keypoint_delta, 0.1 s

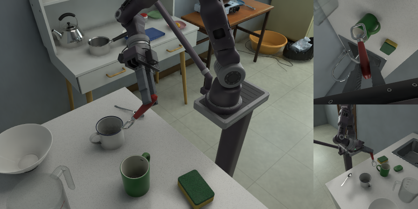R -24 451 542, 19 52 -83, 52 67 53, 22. Camera 669, -1 65 76, 100 1 0

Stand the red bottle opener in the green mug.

R496505492501504504485473478
